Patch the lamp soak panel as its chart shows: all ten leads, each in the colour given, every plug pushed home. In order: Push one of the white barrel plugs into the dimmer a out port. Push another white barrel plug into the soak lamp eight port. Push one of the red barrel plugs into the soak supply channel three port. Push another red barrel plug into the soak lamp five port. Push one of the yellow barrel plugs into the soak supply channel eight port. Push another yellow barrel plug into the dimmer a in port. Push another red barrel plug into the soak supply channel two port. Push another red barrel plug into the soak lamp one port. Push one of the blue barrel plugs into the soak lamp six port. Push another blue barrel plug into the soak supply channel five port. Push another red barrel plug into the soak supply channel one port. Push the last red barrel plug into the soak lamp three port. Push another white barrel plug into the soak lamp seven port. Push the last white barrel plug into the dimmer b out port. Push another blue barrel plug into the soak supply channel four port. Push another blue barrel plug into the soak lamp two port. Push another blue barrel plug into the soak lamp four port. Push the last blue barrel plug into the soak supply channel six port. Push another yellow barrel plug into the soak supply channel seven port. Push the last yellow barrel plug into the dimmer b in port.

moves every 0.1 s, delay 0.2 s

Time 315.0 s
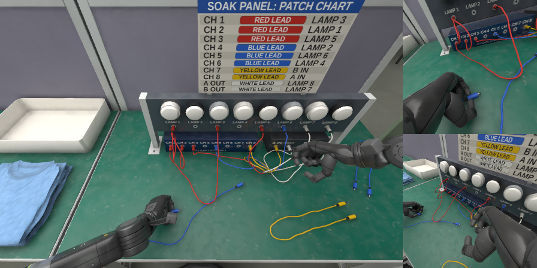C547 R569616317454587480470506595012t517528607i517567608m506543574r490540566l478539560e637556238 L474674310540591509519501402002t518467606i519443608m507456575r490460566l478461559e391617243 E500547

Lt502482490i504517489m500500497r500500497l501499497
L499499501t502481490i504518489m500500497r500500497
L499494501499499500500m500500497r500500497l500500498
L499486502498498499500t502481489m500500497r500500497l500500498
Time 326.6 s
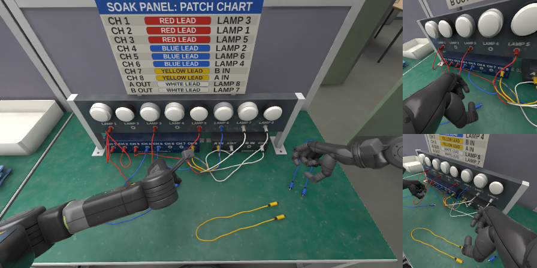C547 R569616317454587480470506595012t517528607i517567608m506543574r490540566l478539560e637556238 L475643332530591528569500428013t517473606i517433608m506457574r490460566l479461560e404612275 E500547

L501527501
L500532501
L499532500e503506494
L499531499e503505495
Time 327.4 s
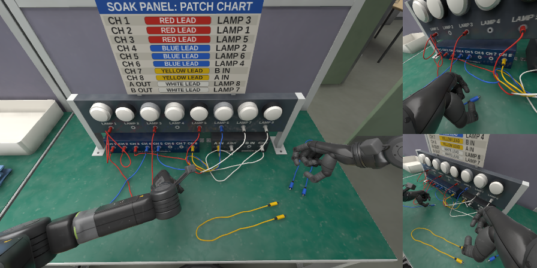C547 R569616317454586480470506595012t517528607i517567608m506543574r490540566l478539560e637556238 L475662332530591528569500428013t517473606i517433608m506457574r490460566l479461560e405616271 E500547

hold
hold
hold
L498499500
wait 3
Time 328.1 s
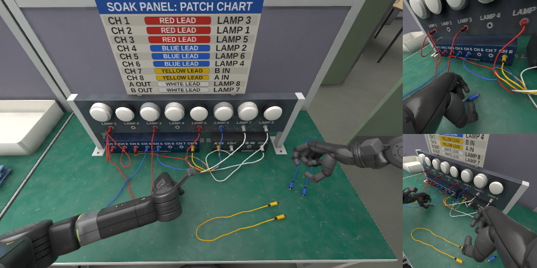C547 R569616317454586480470506595012t517528607i517567608m506543574r490540566l478539560e637556238 L476665332529591528569500428013t517473606i517433608m506457574r490460566l479461560e406617270 E500547

L496509503
L494517506
L494521506
L496517504
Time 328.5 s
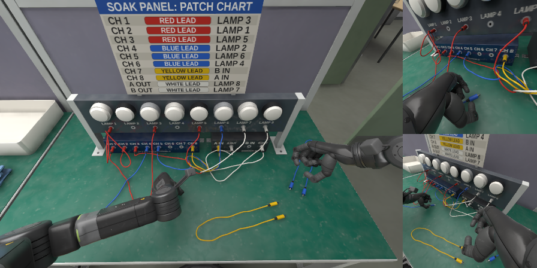C547 R569616317454586480470506595012t517528607i517567608m506543574r490540566l478539560e637556238 L475667333529591528569500428013t517473606i517433608m506457574r490460566l479461560e406617270 E500547

L497514501
L498509500e501500501
L499505500
hold
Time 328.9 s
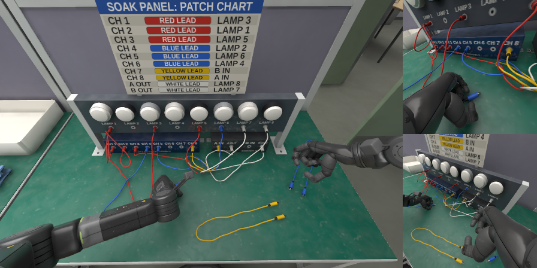C547 R569616317454586480470506595012t517528607i517567608m506543574r490540566l478539560e637556238 L473674334529591528569500428013t517473606i517433608m506457574r490460566l479461560e406618268 E500547

hold
Lt500500501
Lt500498501i500502501
Lt500496501i501504501
hold
Lt499496500i500505500
Li500505500
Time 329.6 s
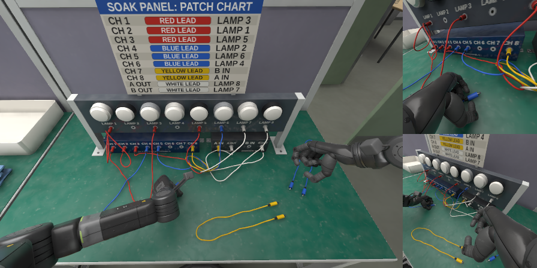C547 R569616317454587480470506595012t517528607i517567608m506543574r490540566l478539560e637556238 L473674335530591529569500428011t518471606i518435608m506457574r490460566l479461560e406618269 E500547

Li500505500
Lt499498501i500504501
Lt499497501i500504501
Lt500499500i500500501
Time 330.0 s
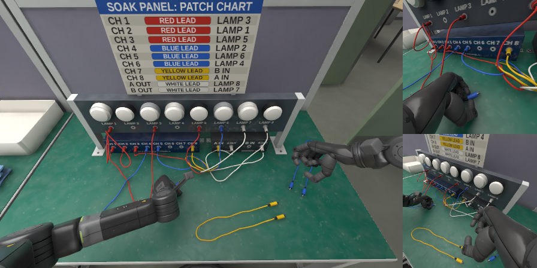C547 R569616317454586480470506595012t517528607i517567608m506543574r490540566l478539560e637556238 L473674335530591529569500428004t518468606i518441607m506457574r490460566l479461560e406618269 E500547

Lt500494497i501506496m500500499r500500499l500500499
Lt501487492i503513491m500500497r500500497l500500497
Lt502482489i504517488
L498501499t502483491i504516490m500500497r500500497l501500497
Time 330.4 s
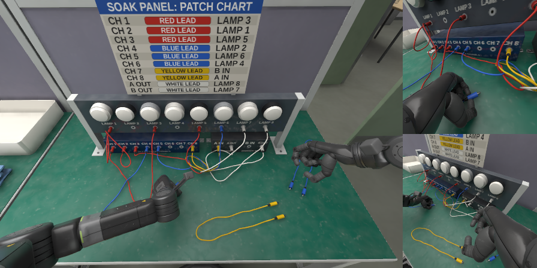C547 R569616317454587480470506595012t517528607i517567608m506543574r490540566l478539560e637556238 L473674335530591529569500428002t518467606i518442608m506457574r490460566l479461560e406618269 E500547

L499496499t502482491i504517490m500500497r500500497
L498490499499499500500t502482490m500500497r500500497l501500498
L499482500499498499500t502484491i503516490m500500497r500500497l500500498
L498475501498497497500t502488494i503512493m500500497r500500497l500500498
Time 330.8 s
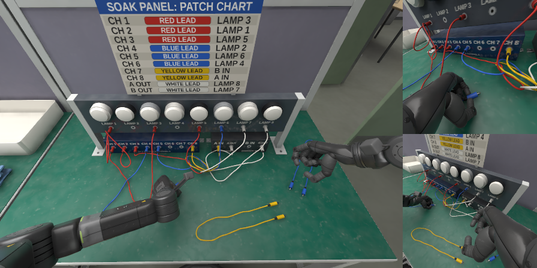C547 R569616317454586480470506595012t517528607i517567608m506543574r490540566l478539560e637556238 L473674334529591528569500428000t518464605i519444607m506457570r490460562l479460556e406618269 E500547

L498466502495494494500t501493496i502508495m500500497l500500498e495492507
L495459502492490490500i502508496m500500497r500499497l500499498e494490509
L490460504490486486500t501492496i502509495l500499498e493491507
L483467505489483484500t501489495i501511494m500499498
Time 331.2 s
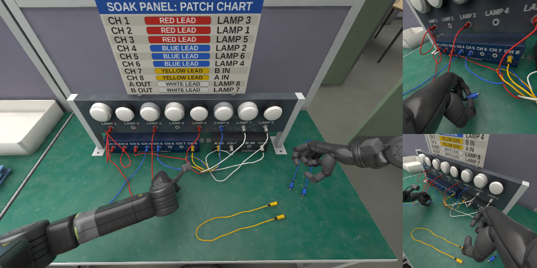C547 R569616317454586480470506595012t517528607i517567608m506543574r490540566l478539560e637556238 L473664334532591526573494431000t518465606i519444607m506456566r490460559l479460553e405616270 E500547

L474475509489483482500t502487493i502513492r499498499l500499499
L465483511490482481500t502491495i502509495m500499499
L456491514491482481500
L452495516492482480500r500499499e472487482
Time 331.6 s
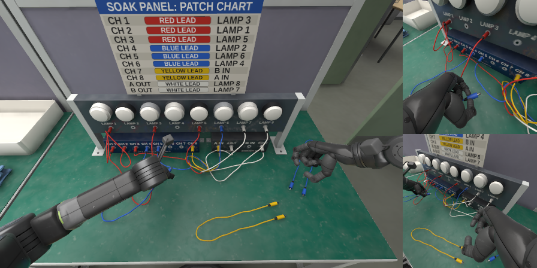C547 R569616317454586480470506595012t517528607i517567608m506543574r490540566l478539560e636556238 L467650336546586522582469451000t518465606i519444607m506456563r490459556l478459551e400613271 E500547

L452495519494483480500t501491496e475486484
L454492522495483480500t501489495i502510494e480488486
L458489527497482479500t501487493i502512492r500499500e487491491
L464486530498483480500t502485492i502514491
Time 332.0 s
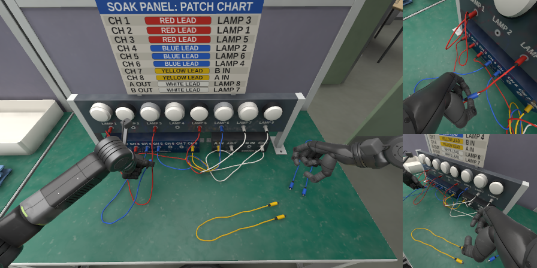C547 R569616317454586480470506595012t517528607i517567608m506543574r490540566l478539560e637556238 L450647343562573527578442477001t518465606i519444607m506455563r490457556l478458551e390608264 E500547

L472486533499485483500t502483490i501516489
L479486533500489487500t503481489i502517488
L488489530500493492500
L493493523500496496500t503480488i503519487
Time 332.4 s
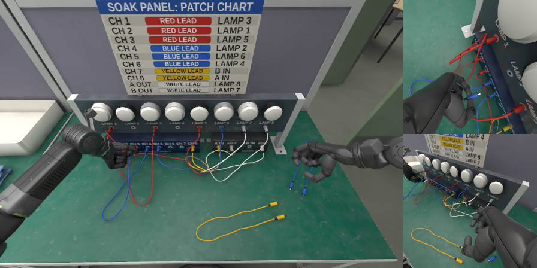C547 R569616317454587480470506595012t517528607i517567608m506543574r490540566l478539560e637556238 L436642356573556540562422496000t517465606i520444607m506455563r490457556l478458551e387605263 E500547

L498497513t503482490i503517489
Lt503486493i503514492l500499500
Lt502491496i501510495m500499499r500499499l500499499
Lr500500499
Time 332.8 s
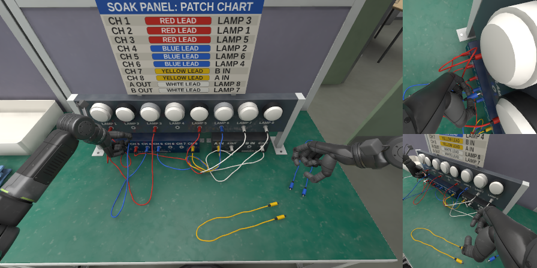C547 R569616317454587480470506595012t517528607i517567608m506543574r490540566l478539560e637556238 L432638366574550545555417501000t517464606i519444608m506455563r490457556l478458551e390605268 E500547

hold
Ll500501501
hold
L500500499
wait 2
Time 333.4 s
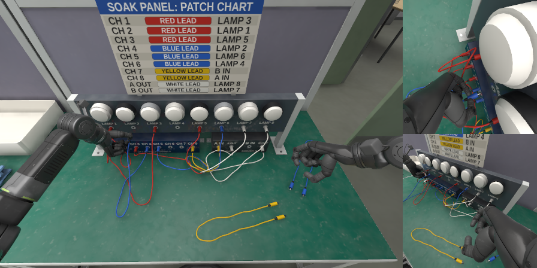C547 R569616317454587480470506595012t517528607i517567608m506543574r490540566l478539560e637556238 L432638366574550545556417500001t518465606i518444608m506454562r490457555l478458551e390605269 E500547

hold
L499498506498503500500
L499498513497505500500
L499498518
L500499517499501500500
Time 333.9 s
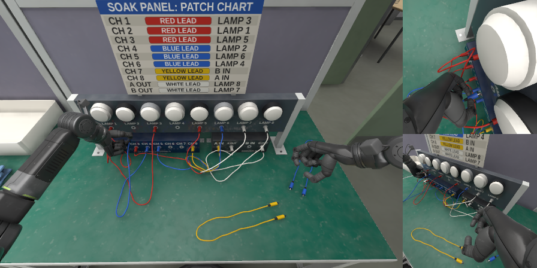C547 R569616317454587480470506595012t517528607i517567608m506543574r490540566l478539560e637556238 L432638366574550544556417500001t518465606i518444608m506454562r490457555l478458551e391605270 E500547

L500499513
L500499508
L499499505501499500500
L498498504501498500500
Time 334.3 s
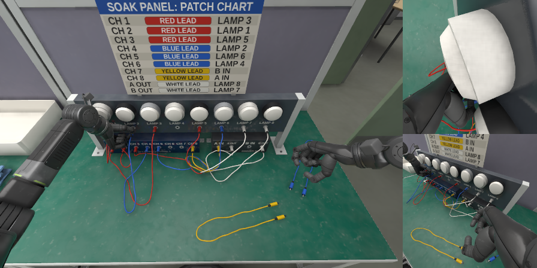C547 R569616317454587480470506595012t517528607i517567608m506543574r490540566l478539560e637556238 L432638373576551540556417501001t518465606i518444608m506454562r490457555l478458551e395603276 E500547

L498497504502497500500
L499497504503496500500
Lt502488494i502511493m500501501r500500501
Lt503486492i503513491
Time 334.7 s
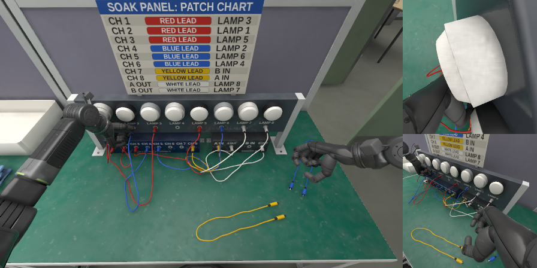C547 R569616317454587480470506595012t517528607i517567608m506543574r490540566l478539560e637556238 L432638375575551543556417501001t517465606i518444608m506454562r490457555l478458551e396603278 E500547

Lt503485491i503515490
Lt503483490i504517488
Lt504480488i505519486
L499498503
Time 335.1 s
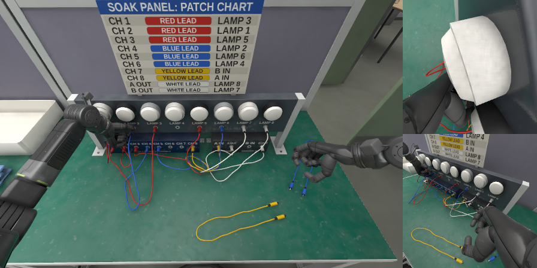C547 R569616317454587480470506595012t517528607i517567608m506543574r490540566l478539560e637556238 L432638375574550545556417501000t518465606i519444608m506455563r490457556l478458551e396604277 E500547

L499498504499499500500
L499498505
L499498506
L499498508
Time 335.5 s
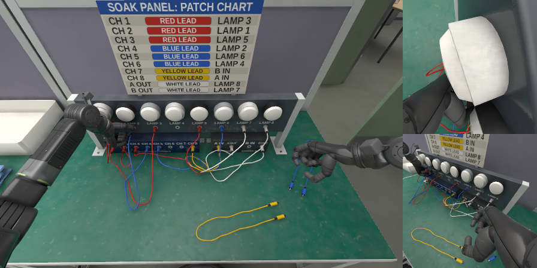C547 R569616317454587480470506595012t517528607i517567608m506543574r490540566l478539560e637556238 L432638376573551545556417502000t517465606i518444608m506455563r490457556l478458551e396604278 E500547

L499497509
L499497510
L498497511
hold
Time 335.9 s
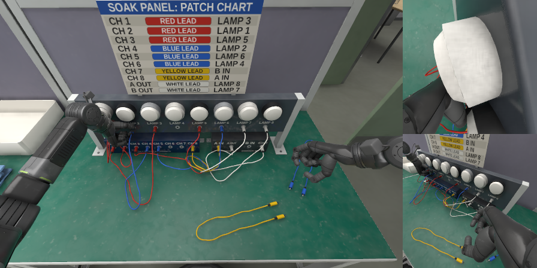C547 R569616317454587480470506595012t517528607i517567608m506543574r490540566l478539560e637556239 L432638377573551545556417502000t516464606i518444608m506455563r490457556l478458551e397603279 E500547

Lt504480488
hold
hold
L499498502t502490495i502511494
L500499499t501500500i500501500
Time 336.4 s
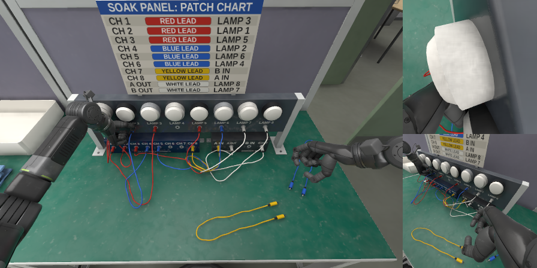C547 R569616317454587480470506595012t517528607i517567608m506543574r490540566l478539560e637556239 L432638378573551545556417503000t516464606i518444608m506455563r490457556l478458551e397603280 E500547

L500500498t500501500i500499500
L499499498t500502500i500498500
L495495490t500502500i500498500
L489490480500501501500t500503500i500498499
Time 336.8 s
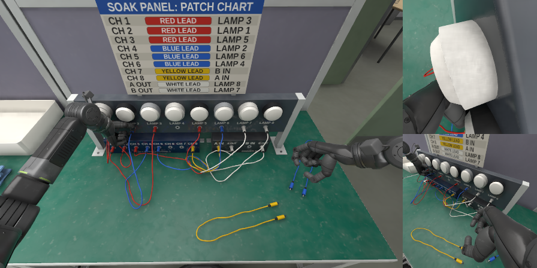C547 R569616317454587480470506595012t517528607i517567608m506543574r490540566l478539560e637556238 L432638377573550546556417502002t516466606i518442609m506455563r490457556l478458551e397603278 E500547

L482484470501504504500t500507500i499491499m500501504r500502503l501502502
L481481464501508508500t501505500i499492499m500501506r500503504l501502503e470487475
L487482464501515510500i499495500m500500506r500502507l501501505
L495486469501522511500m500500506l501501504
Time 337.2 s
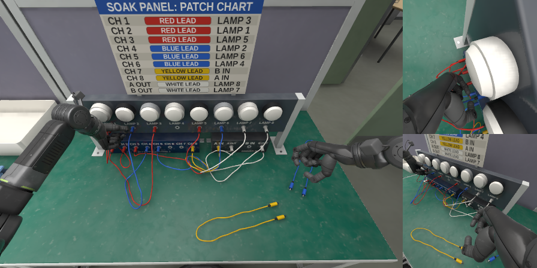C547 R569616317454586480470506595012t517528607i517567608m506543574r490540566l478539560e637556238 L427633368573553544559419499011t516471606i518436608m506456565r490458558l478460552e391602272 E500547

L501490474502526512500m500500505r500500504
L503491477504527512500m500500504l500500502
L504491478505526511500r500500502l500500502
R501501500 L504491479506526510500r500500502
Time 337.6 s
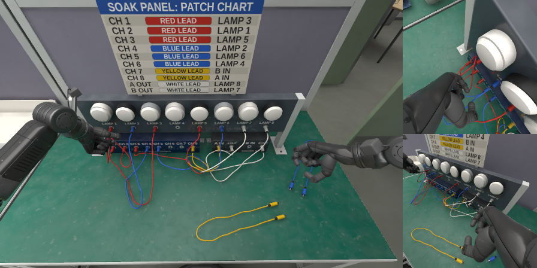C547 R569616317454587480470506595012t517528607i517567608m506543574r490540566l478539560e637556238 L425628355573564523568431478013t517473606i517433608m506456572r490460564l479461557e382596266 E500547

R506507502501496500500 L503492478507526509500l500500502
R512515504501491499500 L503492478508526508500
R520524507502486498500 L504492478509526508500
R526531510502483498500 L504492479509526507500
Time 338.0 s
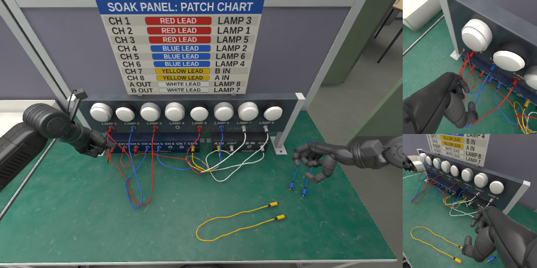C547 R571618318455587479466505594012t517528607i517567608m506543574r490540566l478539560e637557238 L426626346568573503564444447013t517473606i517433608m506456574r490460566l478461559e377592261 E500547

R531537512503480498500 L504491479510526506500
R533539512503478498500 L504491479510525505500
R535541512504476498500 L504492479511525504500
R534541512504476499500 L504492479511525502500
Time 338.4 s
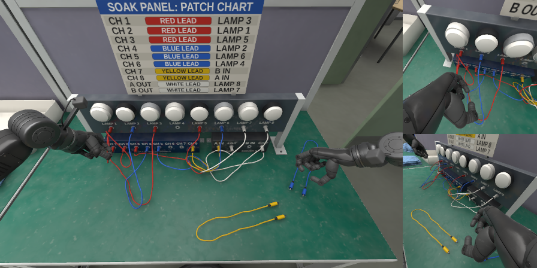C547 R582632322463588471444504583012t517528607i517567608m506543574r490540566l478539560e636562245 L428623336559580490544458420013t517473606i517433608m506456574r490460566l478461560e371586254 E500547

R533542512504477499500 L504492479512526501500
R531543511504479499500 L504491478512526501500
R523539508503485498500 L504492479512525500500
R514535505502491498500 L504492478511526498500
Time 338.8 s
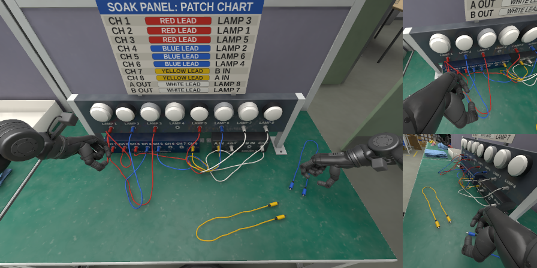C547 R596649326474590465420500560012t517528607i517567608m506543574r490540566l478539560e630574259 L429620327551585484512474404013t517473606i517433608m506456574r490460566l478461560e366578245 E500547

R507529502501495499500e485515518 L504492478511525497500
R503522500 L504492481510523497500
R501511501 L502495488506514498500
R501504500
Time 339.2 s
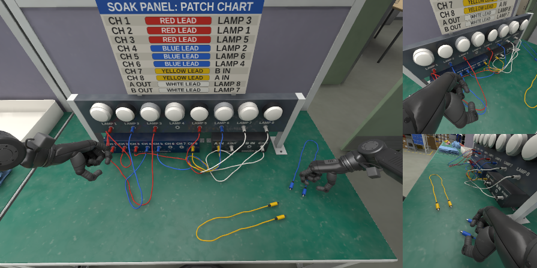C547 R602663328479591464413500550012t517528607i517567608m506543574r490540566l478539560e622583269 L431617318546587481477490403013t517473606i517433608m506456574r490460566l478461560e362564238 E500547

L500500499500501499500
L500500500
hold
hold
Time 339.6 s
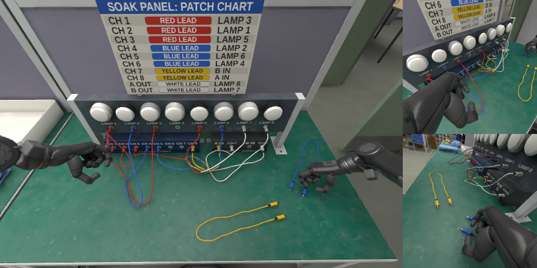C547 R602665328479591465413500550012t517528607i517567608m506543574r490540566l478539560e621585271 L431616316546587480469494405013t517473606i517433608m506456574r490460566l478461560e362559237 E500547

hold
hold
hold
R501499499
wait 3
R496508502500499500500
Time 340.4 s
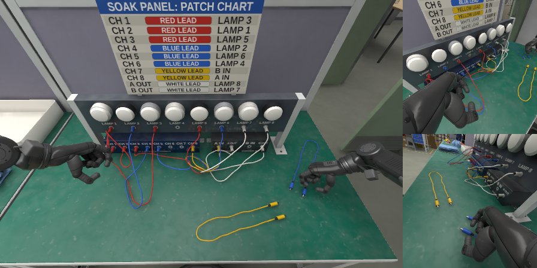C547 R602665328480591465413500550012t517528607i517567608m506543574r490540566l478539560e621585271 L431616316546586479469494405013t517473606i517433608m506456574r490460566l478461560e362559237 E500547

R493517504
R492520504500498500500
R495517503
R497513502
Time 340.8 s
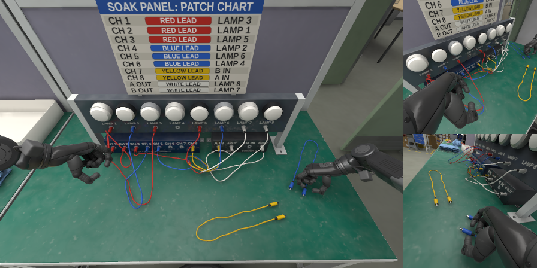C547 R601669329480591464413500549012t517528607i517567608m506543574r490540566l478539560e618587273 L431616316546586479469494405013t517473606i517433608m506456574r490460566l478461560e362559238 E500547

R499509500
R500504499
hold
hold
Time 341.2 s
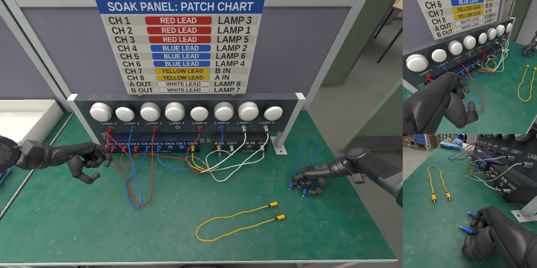C547 R600674330480591464412500548012t518528606i517567608m506543574r490540566l478539560e614591276 L431616316546586479469494405013t517473606i517433608m506456574r490460566l478461560e362559237 E500547

hold
Rt500505500i501495500
hold
hold
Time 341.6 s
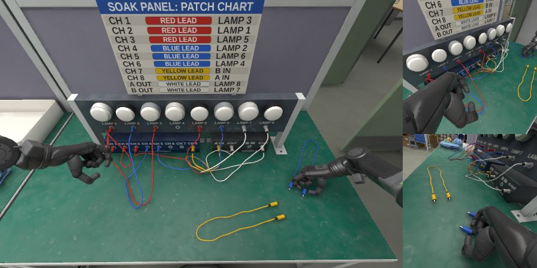C547 R600674330480591464412500548012t518528606i517567607m506543574r490540566l478539560e614591276 L431616316546586479469494405013t517473606i517433608m506456574r490460566l478461560e362559238 E500547

Ri500496501
R500502499i500496501
Rt499501501i500496501
Rt499503500i500495500
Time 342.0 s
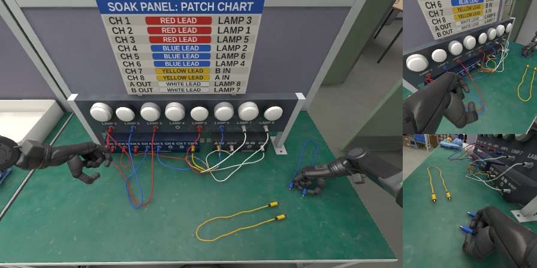C547 R600674330480591465412500548004t518533606i518561608m506543574r490540566l478539560e614591276 L431616316546586479469494405013t517473606i517433608m506456574r490460566l478461560e362559238 E500547

Ri500495500
Rt500506497i501494497m500500499r500500498l501500499
Rt501513493i502488492m500500497r500500497l501500497
Rt502519489i504483488r500500497
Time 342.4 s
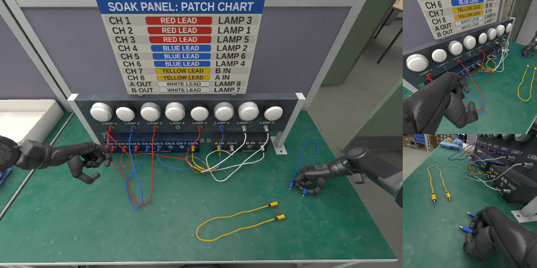C547 R600674330480591465412500548001t518534606i518557608m506543574r490540566l478539560e614591276 L431616317546586479469494405013t517473606i517433608m506456574r490460566l478461560e362559238 E500547

Rm500500497r500500497l501500497
R499499499t502519490i501482488m500500497r500500497l501500497
R499493499m500500497r500500497
R496486499499503499500t502517491i503483490m500500497r500500497l500500498
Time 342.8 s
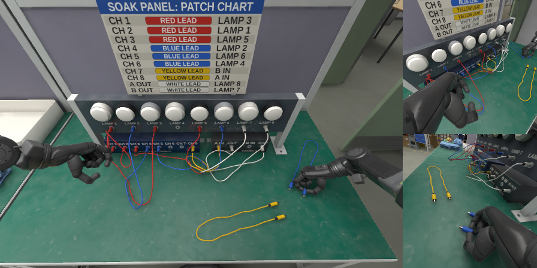C547 R600674330480591465412500548000t518536605i519557607m506544571r490540562l479539556e614591276 L431616317546586479469494405013t517473606i517433608m506456574r490460566l478461560e362559238 E500547

R492479500499506498500t502512493i502487492m500500497r500500497l500500498
R482475498498511496500t502508496i501491495m500500497l500500498
R472472497496517495500m500500497r500501497l500501498e525472477
R463472496494523494500t502509495m500500497
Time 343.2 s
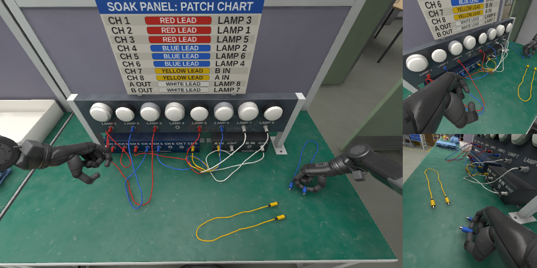C547 R597668329481591464415502553000t517536606i519557607m506544567r491540559l479539553e618588272 L431616316546586479469494405013t517473606i517433608m506456574r490460566l478461560e362559237 E500547

R459476496493526494500t502511494i502489494m500501498r499501499l500501499
R455480496493527495500t502514492i503487492r499502499l500501499
R454483497492526496500t502515491i503486491m500501499
R453485497492525497500t503518489i504483489l500501500
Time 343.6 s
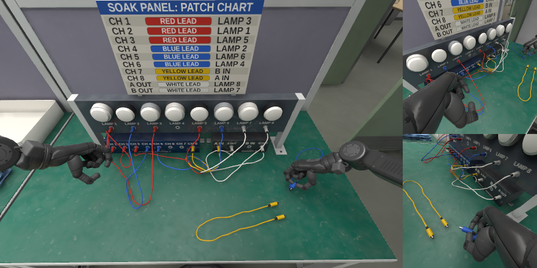C547 R584660328478591464433513573000t518535606i519556607m506544563r490541557l479540552e627577264 L431616317546586479469494405013t517473606i517433608m506456574r490460566l478461560e362559238 E500547

R452487497492525497500t503519488i504482488r500501500l500501500
R451488497492524498500t503520488i504481488
R448489498491524498500
R446489498490525499500
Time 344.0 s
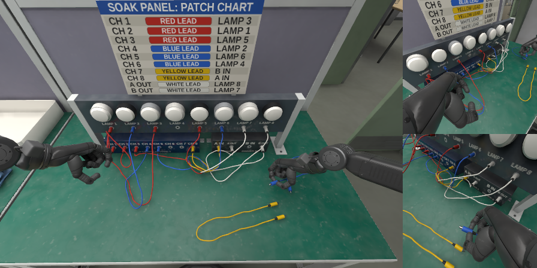C547 R563653327469588463467526591000t518536605i519556607m506545562r490543556l478542551e628572264 L431616316546586479469494405013t517473606i517433608m506456574r490460566l478461560e362559238 E500547

R444490498490525499500
R440491498491526500500
R439492499491525501500
R438492499491525502500
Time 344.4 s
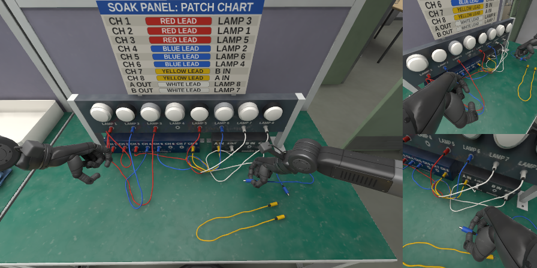C547 R543649326459584464495538593000t518536606i519556608m506545562r490543556l478542551e623575274 L431616316546586479469494405013t517473606i517433608m506456574r490460566l478461560e362559238 E500547

R439492500491525503500
R439492500491526503500
R441493503491527504500
R443492506492527505500e450518525
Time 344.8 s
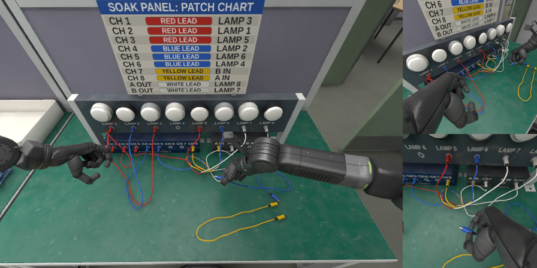C547 R514645326444578472529550581000t518536606i519556608m506545562r490543556l478542551e609584287 L432616316546586479469494405013t517473606i517433608m506456574r490460566l478461560e362559237 E500547

R450494509493527506500e453514520
R455494512493527507500
R462495515493527508500
R469495519494527508500
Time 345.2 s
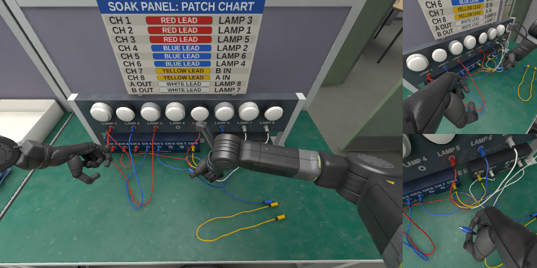C547 R491642330431571487552561559000t518536606i519556608m506545562r490543556l478542551e589592297 L432616316546586479469494405013t517473606i517433608m506456574r490460566l478461560e363559237 E500547

R476496524495527508500
R483497528496527509500
R489497534497527509500t503516491i504484490r500501499e478505502
R492497537498526509500i503485490e479502502
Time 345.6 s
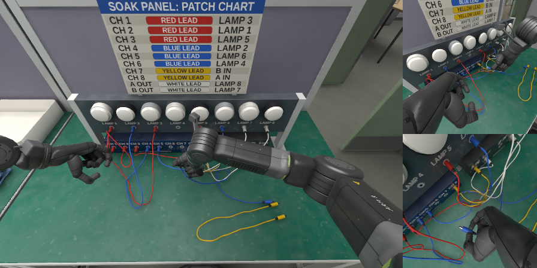C547 R478641339423563510562572531000t518536606i519556608m506545562r490543556l478542551e574597300 L432616316546586479469494405013t517473606i517433608m506456574r490460566l478461560e363559237 E500547

R493496540499524509500e478501503
R494496539499521508500e476503501
R497496534500515506500t503518489i504483488
R499495525501508503500t503520488i504481487
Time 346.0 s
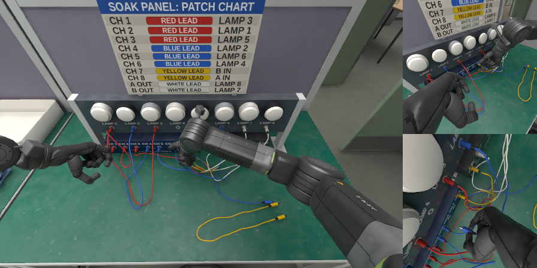C547 R474639356423553535559580507000t518536606i519556608m506545562r490544556l478542551e565599300 L432616316546586479469494405013t517473606i517433608m506456574r490460566l478461560e363559237 E500547

R500496514501504501500t503519489i504483488
Rt502514492i503486491l500500499
R501499499t502510495i502490494m500501499l500501499
Rt502509496i502491495
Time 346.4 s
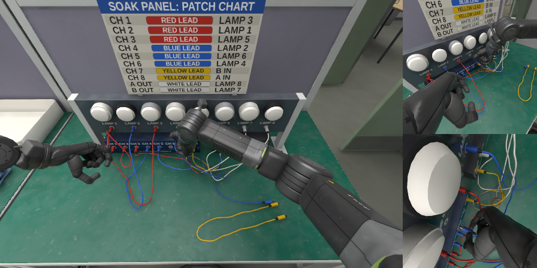C547 R474638366426550544556583500000t518536606i519556608m506545562r490544556l478542551e559598301 L432616316546586479469494405013t517473606i517433608m506456574r490460566l478461560e363559237 E500547

hold
Rm500499501l500499501
hold
hold
